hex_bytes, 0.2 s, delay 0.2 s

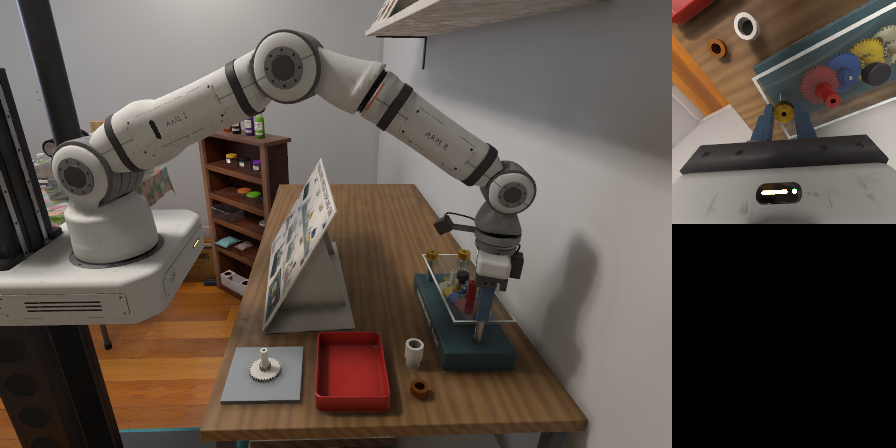R 261 405 578, -1 100 1, 35 0 94, 26. Base. Camera 1324, 0 39 92, 100 -1 0

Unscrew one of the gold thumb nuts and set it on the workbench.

7FE8057FD7F77FD9BA9FB800800800
